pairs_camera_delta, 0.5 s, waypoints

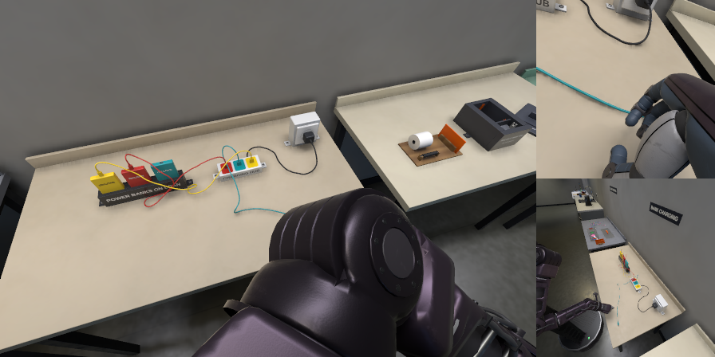R 123 151 731, -28 51 81, 29 -76 58, 13, tips 14 22 90, 14 58 92, 5 37 62, -8 34 55, -18 33 50. Base. Head -61 53. Camera 717, 0 -60 -80

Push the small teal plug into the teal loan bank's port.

position x=+42 y=-40 z=-23 rotation rx=-0.1 ry=+20.3 rz=+25.9 thumb thumb_x=+0 thumb_y=+0 thumb_z=+0 index index_x=+0 index_y=+0 index_z=+0 middle middle_x=+0 middle_y=+0 middle_z=-1 ring ring_x=+0 ring_y=+0 ring_z=-1 little little_x=+0 little_y=+0 little_z=+0 | base forward=+0 left=+0 turn_left=+0.0 | head pan=+0.1 tilt=+0.0
